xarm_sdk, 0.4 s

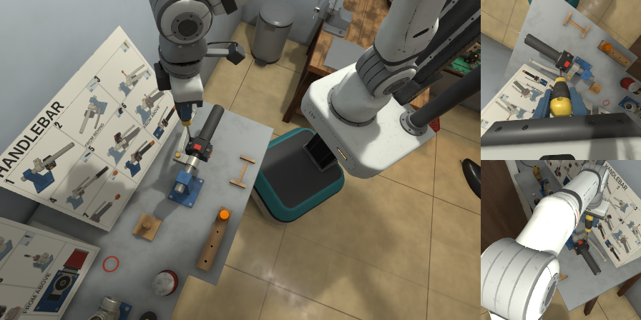R 574 -114 283, 4 -1 -100, 27 96 0, 31. Camera 685 174 745, -30 -26 -92, -85 52 13
arm.set_servo_cartesian([573.7, -113.9, 283.3, 179.9, 2.6, 164.1])
arm.set_gripper_position(241)

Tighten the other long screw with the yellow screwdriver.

arm.set_servo_cartesian([573.9, -111.7, 283.6, 179.3, 3.3, 219.6])
arm.set_gripper_position(0)
